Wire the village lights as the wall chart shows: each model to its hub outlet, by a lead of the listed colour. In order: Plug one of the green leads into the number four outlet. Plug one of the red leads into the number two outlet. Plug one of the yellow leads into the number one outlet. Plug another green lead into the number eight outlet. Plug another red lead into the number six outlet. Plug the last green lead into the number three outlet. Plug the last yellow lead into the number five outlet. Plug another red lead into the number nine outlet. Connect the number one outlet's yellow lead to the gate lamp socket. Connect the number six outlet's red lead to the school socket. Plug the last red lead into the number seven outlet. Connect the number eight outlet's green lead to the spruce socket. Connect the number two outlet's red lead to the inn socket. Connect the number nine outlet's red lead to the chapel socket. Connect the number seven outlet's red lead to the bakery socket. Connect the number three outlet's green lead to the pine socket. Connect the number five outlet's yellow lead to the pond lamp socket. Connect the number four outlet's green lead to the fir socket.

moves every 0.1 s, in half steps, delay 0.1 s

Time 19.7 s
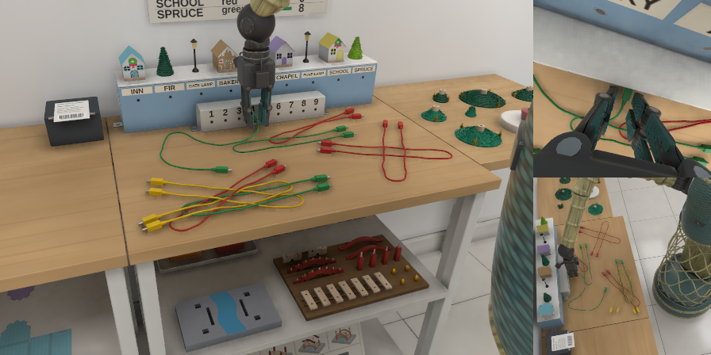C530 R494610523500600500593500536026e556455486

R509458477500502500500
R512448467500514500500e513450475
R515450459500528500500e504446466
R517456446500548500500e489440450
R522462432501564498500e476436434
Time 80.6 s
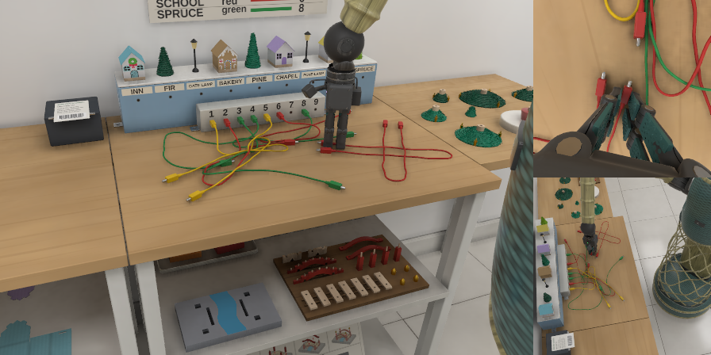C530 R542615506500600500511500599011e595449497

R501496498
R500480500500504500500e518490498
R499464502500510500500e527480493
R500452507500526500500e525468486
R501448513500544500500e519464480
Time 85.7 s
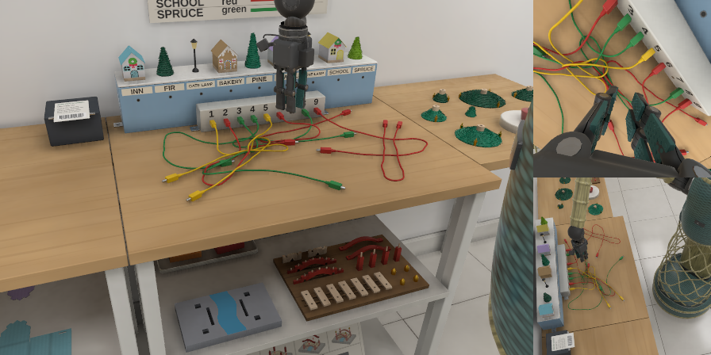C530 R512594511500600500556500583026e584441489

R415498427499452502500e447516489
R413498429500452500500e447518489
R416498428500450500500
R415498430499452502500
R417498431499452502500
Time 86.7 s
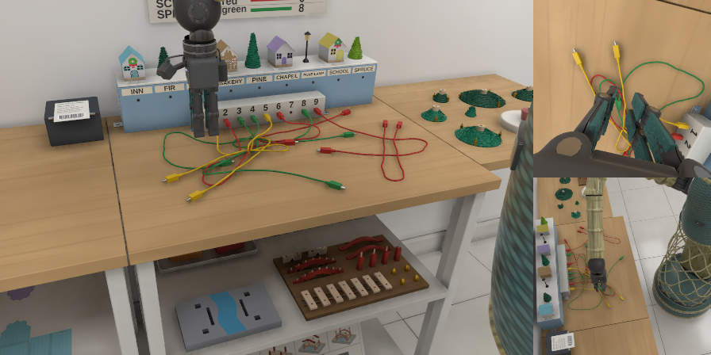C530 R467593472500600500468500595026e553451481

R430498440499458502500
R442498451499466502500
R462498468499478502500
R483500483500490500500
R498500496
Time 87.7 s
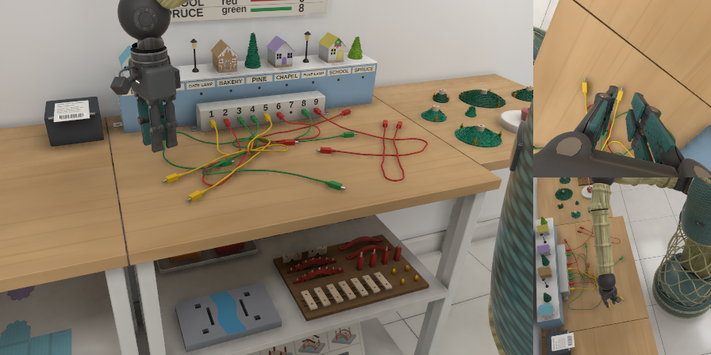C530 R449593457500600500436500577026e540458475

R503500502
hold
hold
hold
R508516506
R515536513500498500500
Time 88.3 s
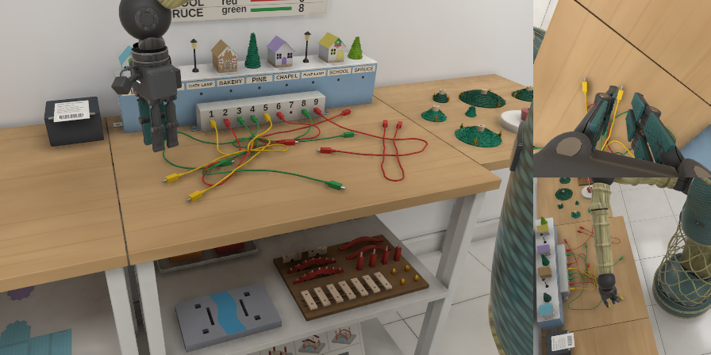C530 R450593457500600500437500577026e540458476

R523554519499496502500
R525562520499494502500e502534521
R521562515e497536518
R515556510500496500500e490534510
R509544504e489526505
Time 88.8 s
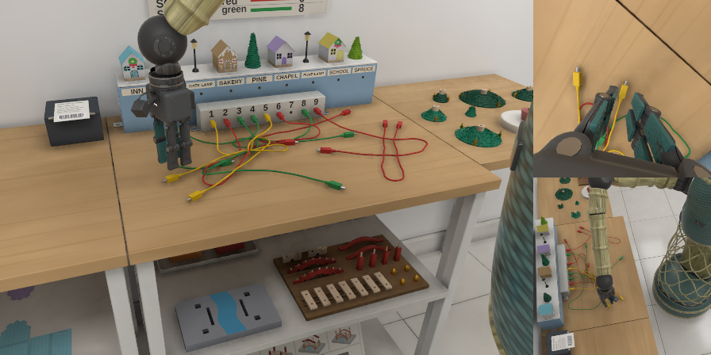C530 R455607462500600499434500575026e540465479

R504532501e490518500
R503516502e493512500
Re498502499
hold
R498498496
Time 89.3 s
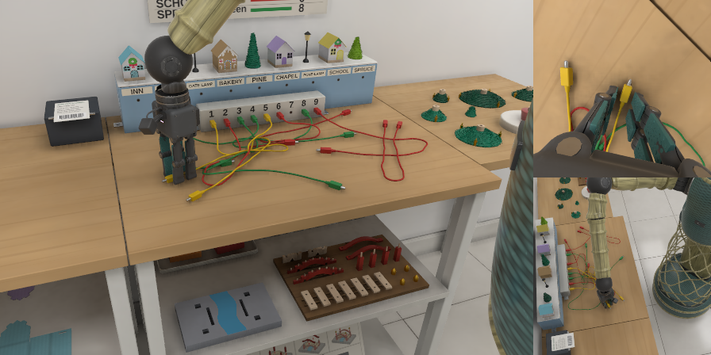C530 R456615463500600499433500574026e538469480

R498500496500500500474
R498500499
hold
hold
R500496500502502501500
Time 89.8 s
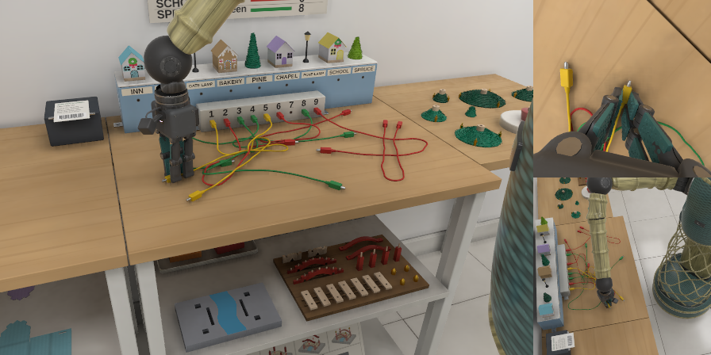C530 R456615462500600499433500574011e538469480

R502480501502506501500
R502460504500514500500e516476502
R505446511500532500500e522466501
R507442522500552500500
R511446543500570500500
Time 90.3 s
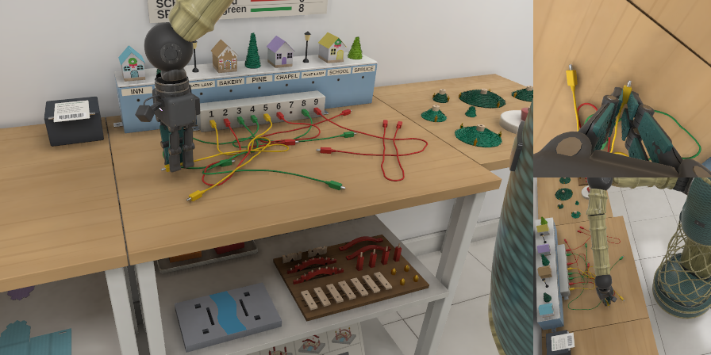C530 R456607464499600500443499582011e541464479

R516450563501582498500
R522460577501586498500e526468501
R522472582500586500500
R523482585500586500500
R522482587500586500500
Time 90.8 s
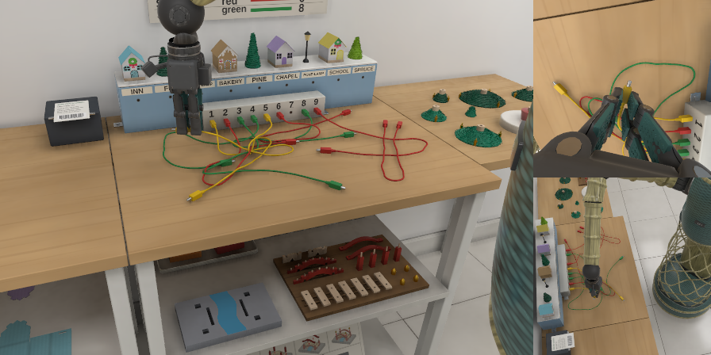C530 R461596481499600500514500599011e548454479

R521482584501586498500
R521484584501586498500e508490499
R516490580503578500500e503500502
R512498573502568501500
R503504561500548500500
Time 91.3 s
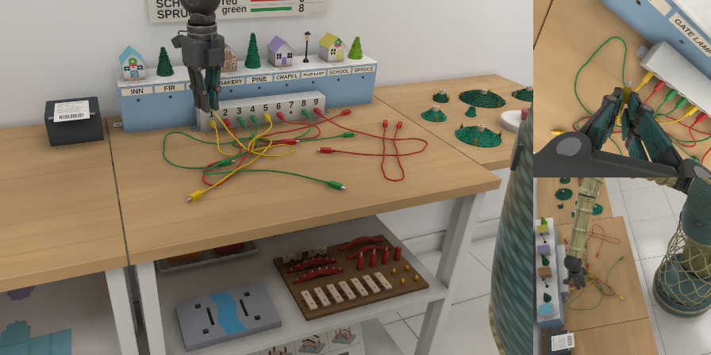C530 R466592504500600500581500559011e550451479

R496508551501530498500
R493514541503514500500
R493516534
R496510519
hold
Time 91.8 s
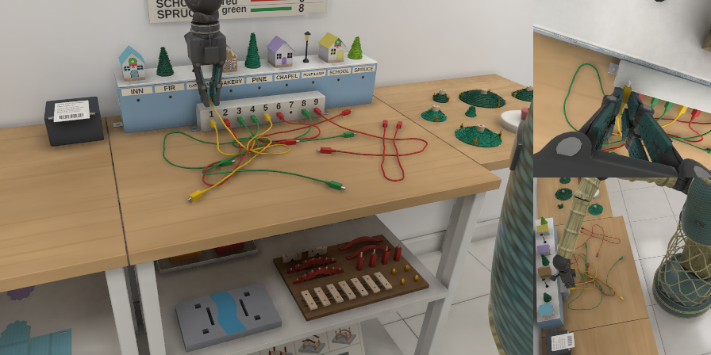C530 R466595518500600500593500536011e548456481

R498498496
hold
hold
R500500500
R497502500505500503500
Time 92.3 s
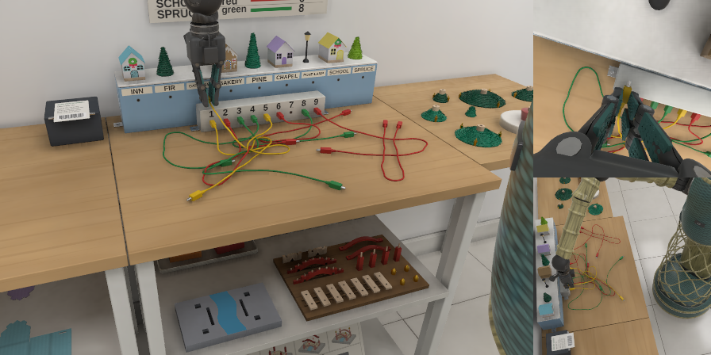C530 R465595518500600501593500536011e548457481

R490502503515500506500
R488500506520500507500
R489498509
R494498515
R493500520
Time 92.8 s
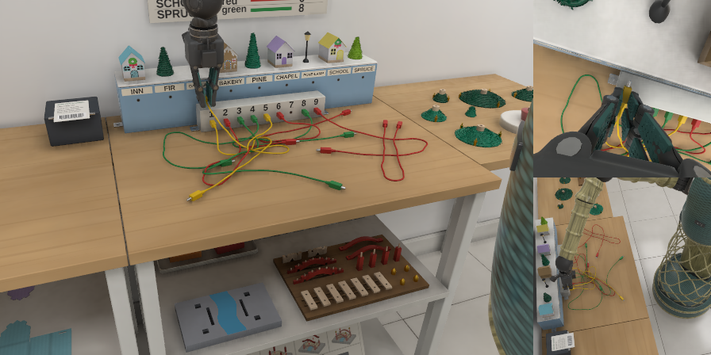C530 R463595520496599510593500536011e544454477

R493502520
R492500519
R492496519
R494494515
R497494510
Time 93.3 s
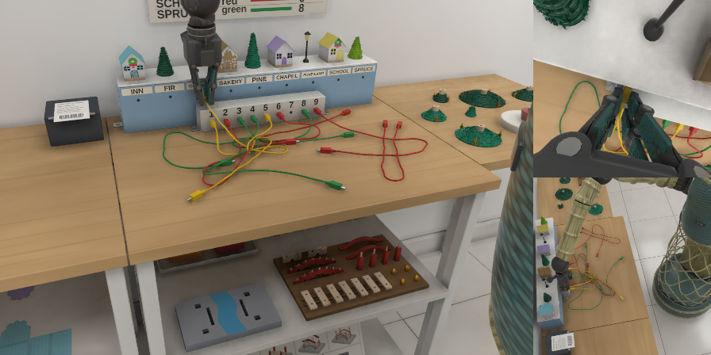C530 R462596524497600509593500536011e544458479

R499494504
R499494502
hold
R499494502
hold
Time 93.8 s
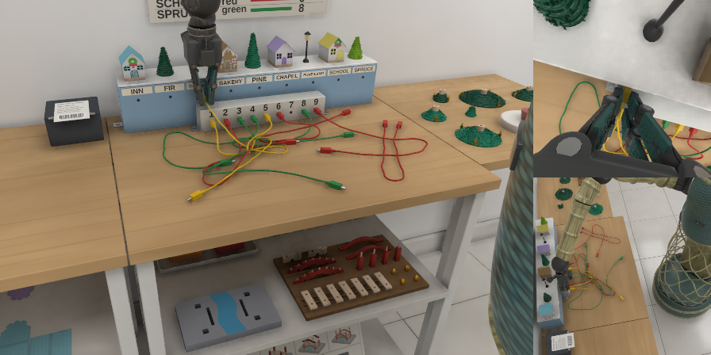C530 R462596524496600509593500537011e544457478

R499494502
R497494505498500499500
R494494513486500495500
R492494514485500494500
R492498514
hold
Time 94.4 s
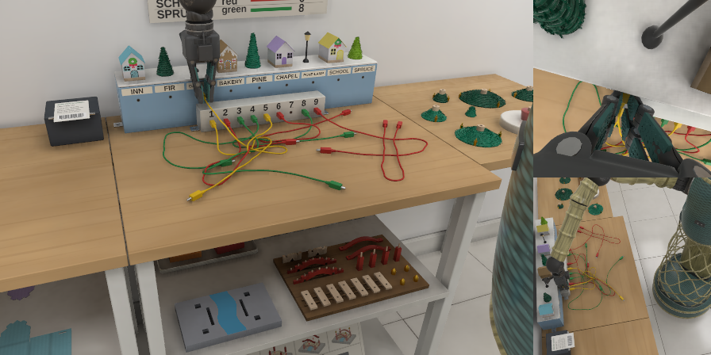C530 R461595525500600501593500536011e545462482

hold
R499500502
R501500496
hold
hold
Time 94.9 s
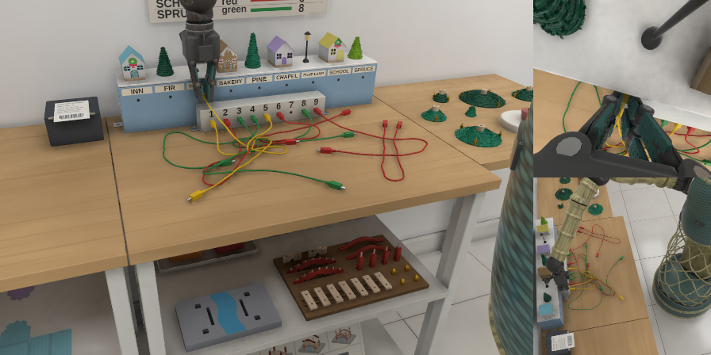C530 R461595525500600502593500536011e546462482

R501500496497500500515
Re509504509
hold
R500498497
R501496496
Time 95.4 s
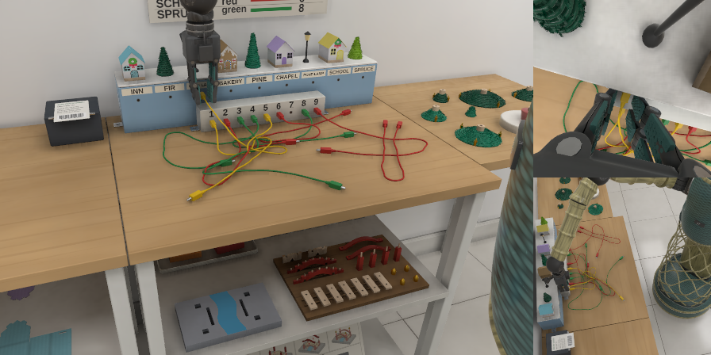C530 R462596525499600500593500536026e546462483

R512482484
R525468471500502500500
R536466467500512500500
R544474470501528498500
R557486475501548498500e518448478
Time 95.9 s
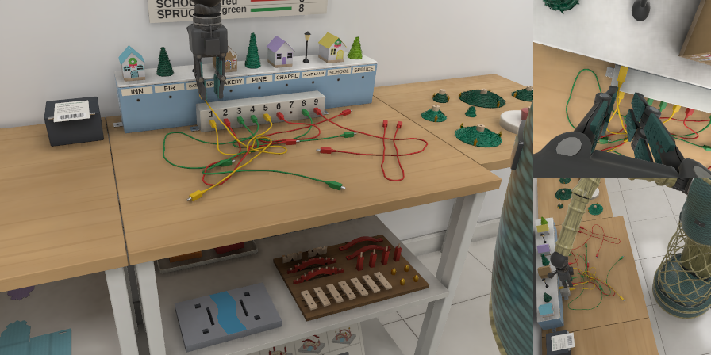C530 R468590519499600501595501530026e550454481

R569494475500564500500
R584502479498574499500
R588504479498580499500
R590508481498582499500
R590508483500584497500
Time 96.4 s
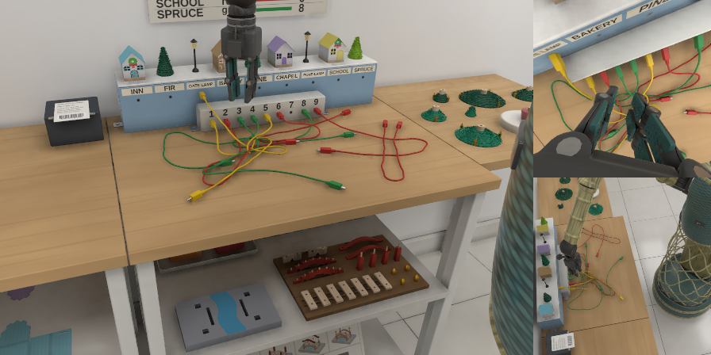C530 R488590513499600500594501466026e553440473

R589510482501584498500e500468468
R589510482500582500500e506472475
R589508482498578499500e503474478
R580506484498574499500e500478480
R563508484501560498500e499486484
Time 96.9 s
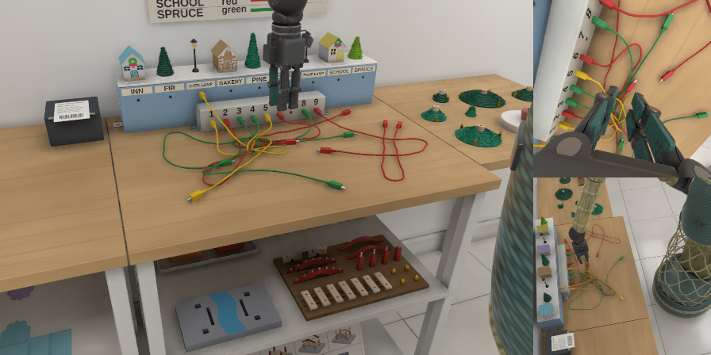C530 R512593509499600500544500410026e554431466

R547506489501544498500e498490489
R526502494498524499500
R508500499498508499500
hold
R500500500
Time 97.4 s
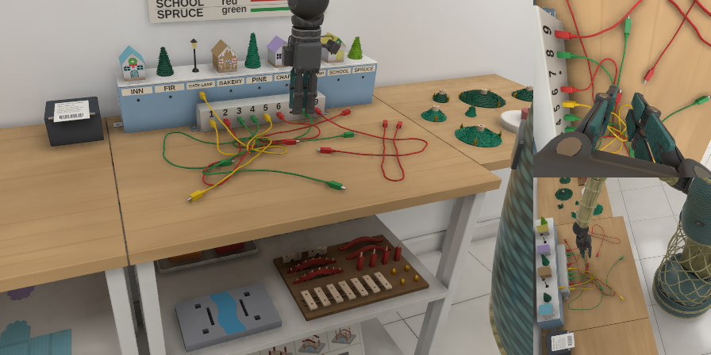C530 R521594508500600500517500402026e555429464

hold
hold
R513498516500492500500
R528500540500482500500
R543500560500474500500
R552500572500470500500
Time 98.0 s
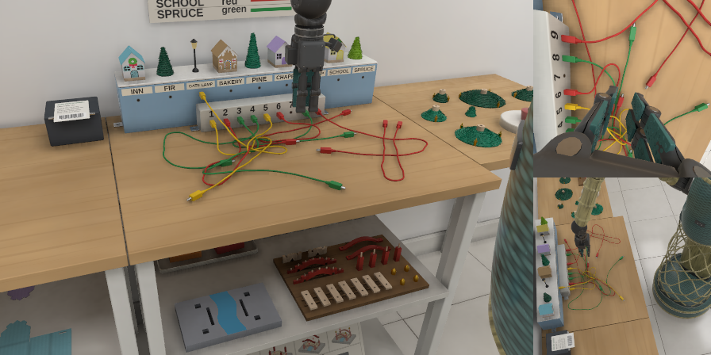C530 R524594512500600500524500403026e558429467

R558500578500468500500e574516555
R558498581502466501500
R560498582502464501500
R558500581500466500500
R558500578500468500500
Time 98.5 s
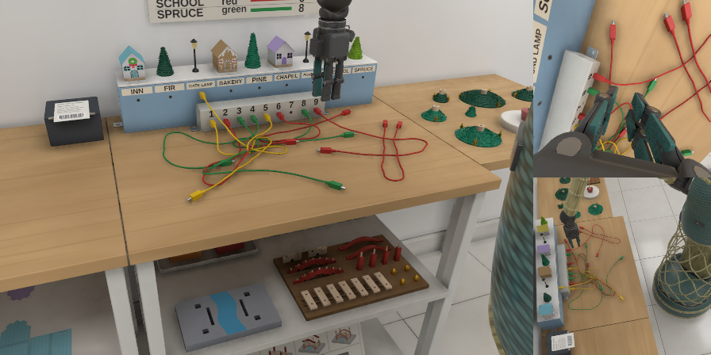C530 R539593533500600500552500415026e577434481

R553500574500470500500e569524542
R545500561500474500500e559524535
R535500547501480498500e544518524
R519498526503488500500e524510512
hold
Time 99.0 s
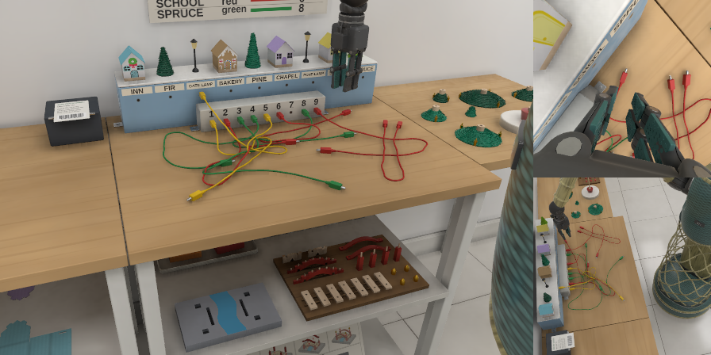C530 R552594552500600499572500431026e594440491

hold
hold
hold
hold
R497500498
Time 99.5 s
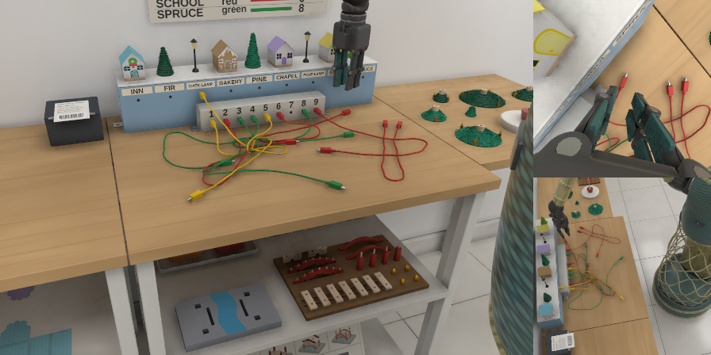C530 R553594553500600500574500432026e595440492

hold
hold
hold
hold
R498516499500498500500
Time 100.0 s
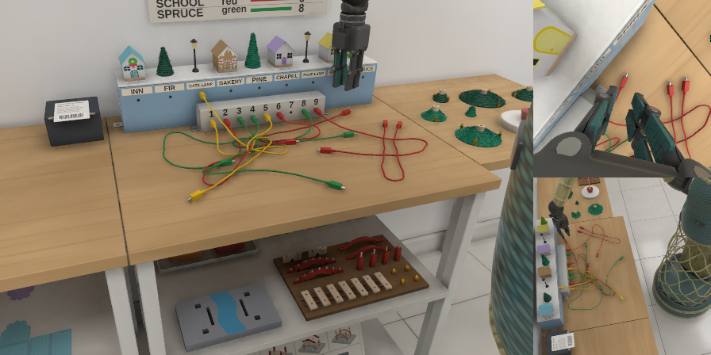C530 R553594553500600500574500432026e595440492

R498536499
R499554502500496500500
R499562502500494500500
R500560500
R503552500500498500500
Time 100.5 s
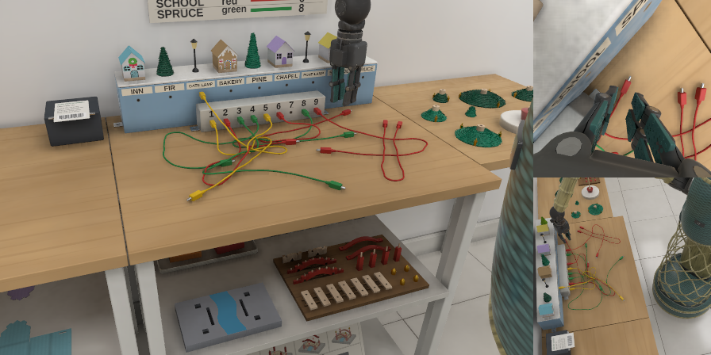C530 R552606553500600500576500435026e592448496

R500540500
R498530499
Re503512507
R500502497
R500498497
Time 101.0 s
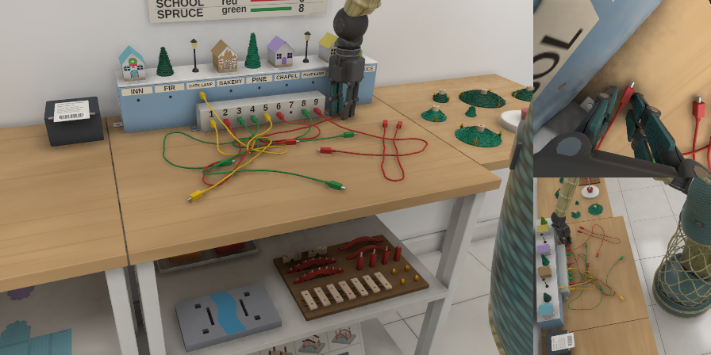C530 R552615553500600500576500435026e590456499

hold
R498498499500500500474
hold
hold
hold
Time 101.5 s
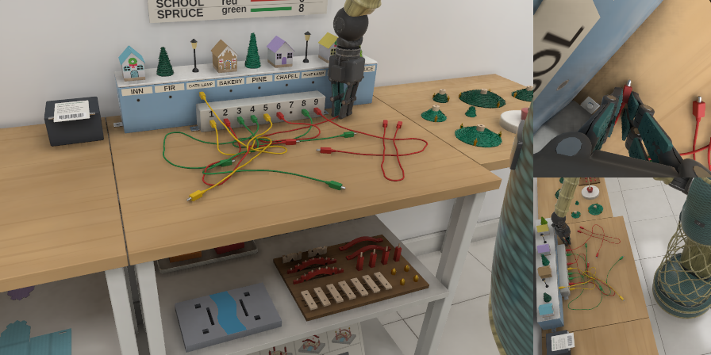C530 R552615553500600500576500435011e590456499

R498496499500498500500
R498482499500496500500
R501466498500490500500
R501456498500474500500
R501454498500456500500
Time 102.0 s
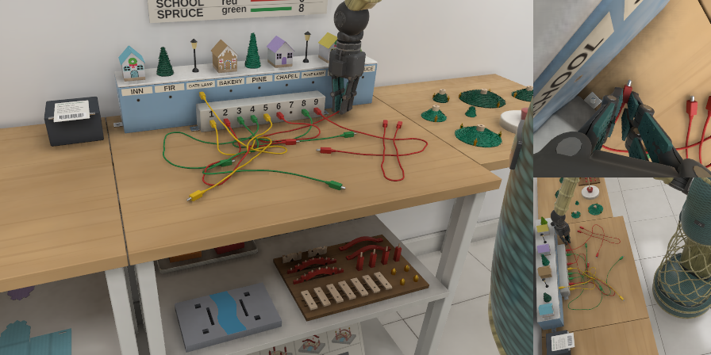C530 R552610553500600500580500440011e591453498

R500450497500440500500e552476496
R502444497500428500500e565476495
R505438493500424500500e571476494
R507438490500424500500
R514454483500432500500
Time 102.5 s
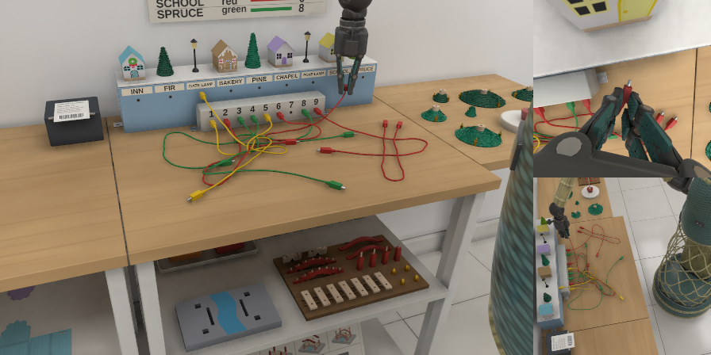C530 R553595552500600500600500498011e606446497

R521474481498444499500
R516498494498462499500
R509516511498478499500e523526516
R501524523500490500500
R494520525
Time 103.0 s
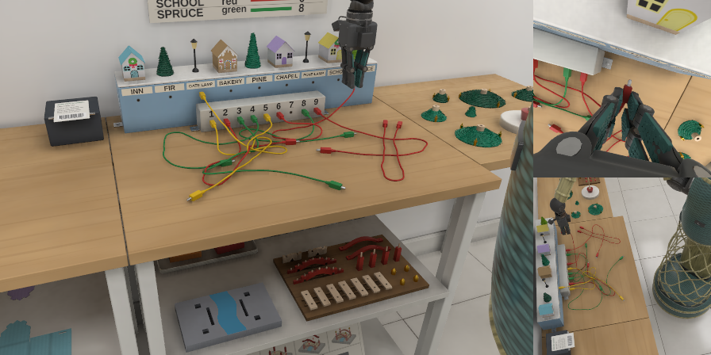C530 R557593552500600500593500536011e619446497

R494510515
hold
hold
R496494495
hold
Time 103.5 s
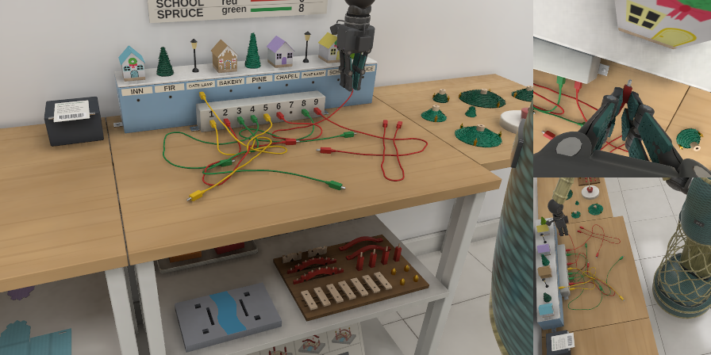C530 R556595555500600500593500537011e618449499

hold
hold
R495502511
R488502521
R487500522
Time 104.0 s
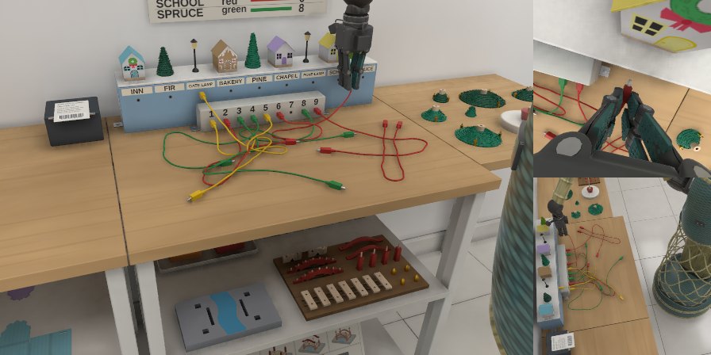C530 R555595556500600500593500537011e617450500

R492498519
R491498516
R489498519
R490498517
hold
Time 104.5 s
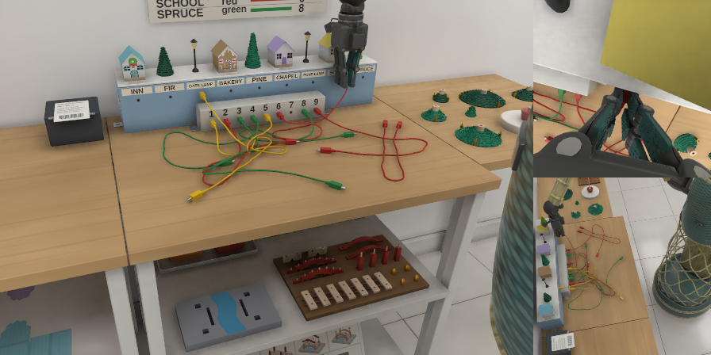C530 R553595560501600499593500536011e616453501

R497498500
R499498494
hold
hold
R499498494498498499515
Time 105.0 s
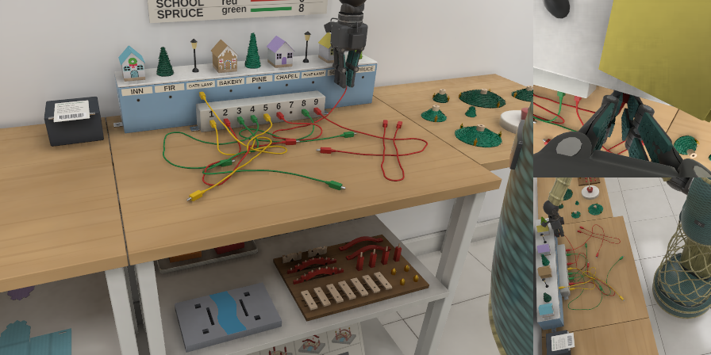C530 R553595561500600500593500536011e616453501

hold
R501498496500500500500
hold
R503496495
R510486483
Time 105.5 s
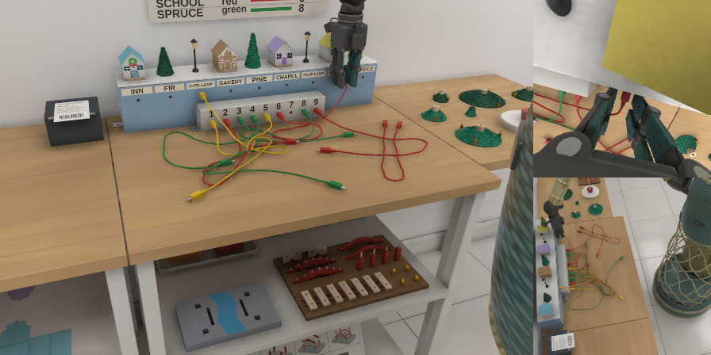C530 R553595560500600500593500537026e616453501

R520474468500502500500e527470483
R532470462500510500500
R542478461500520500500
R542488466500528500500
R543498471500532500500
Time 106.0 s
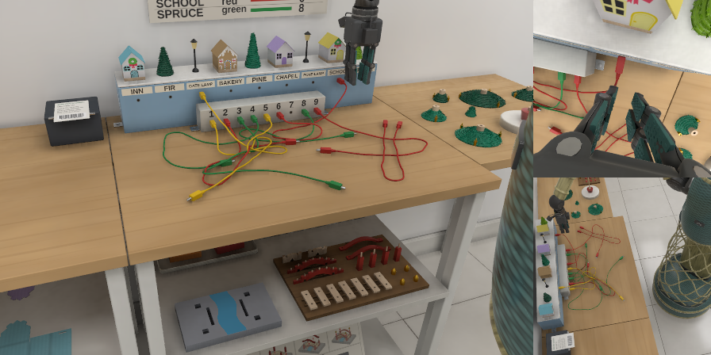C530 R561590552500600500596500527026e621445496

R545504475498534499500
R549510479498536499500e504482488
R550512482501536498500e503484490
R548510480501536498500e501484488
R547508479500534500500e498486489
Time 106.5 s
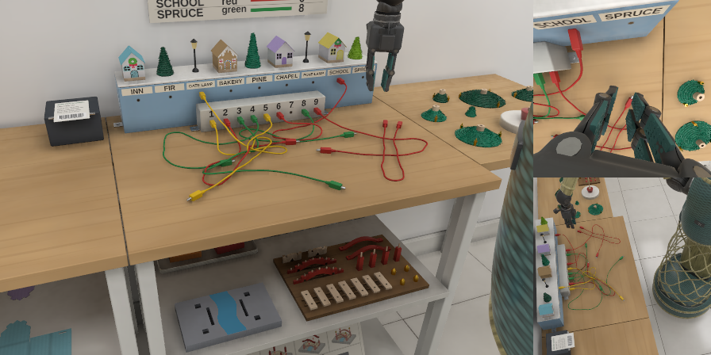C530 R574592547500600501600500494026e622438492

R539508479498530499500e496488492
R524504487498520499500e497494498
Re498498499
hold
R500498500
